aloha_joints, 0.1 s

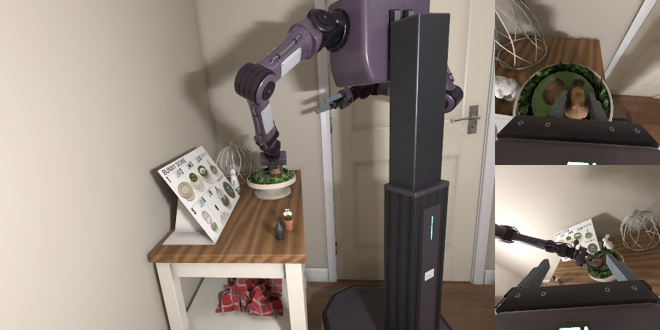R joints -17 22 -3 132 -70 -2 -128, 318 13 380, 17 96 -23, 88 -26 -40, 110. L joints -29 61 -23 108 -3 -5 -143, 384 246 128, 63 -42 -65, -57 -82 -2, 39. Torso joints 931. Base. Camera -665 811 448, 90 -37 -24, -40 -91 -12
[-0.509, 1.059, -0.410, 1.890, -0.047, -0.081, -2.496, 0.35, -0.300, 0.389, -0.053, 2.305, -1.214, -0.039, -2.231, 1.00, 0.931, 0.000, 0.000, 0.000]

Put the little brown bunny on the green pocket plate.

[-0.497, 1.043, -0.423, 1.868, -0.047, -0.073, -2.509, 0.01, -0.300, 0.389, -0.053, 2.304, -1.214, -0.039, -2.232, 1.00, 0.931, 0.000, 0.000, 0.000]
